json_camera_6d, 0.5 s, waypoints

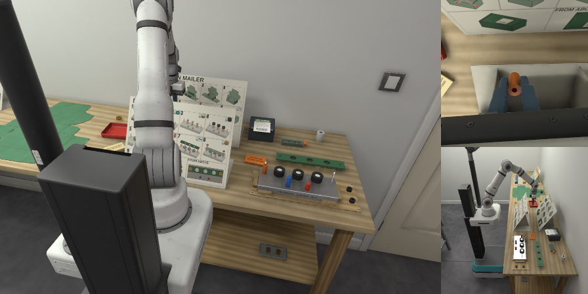R -204 -161 1171, -4 83 56, 99 11 -11, 17. Base. Camera 734, 3 -82 -57
{"arm": {"position": [-0.204, -0.161, 1.171], "rotation": [0.153, -0.548, 0.823, 0.988, 0.114, -0.107], "gripper": 0.017}, "base": [0.000, 0.000, 0.000]}

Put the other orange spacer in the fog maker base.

{"arm": {"position": [-0.007, -0.126, 1.131], "rotation": [0.260, -0.531, 0.806, 0.965, 0.168, -0.201], "gripper": 0.000}, "base": [0.000, 0.000, 0.000]}
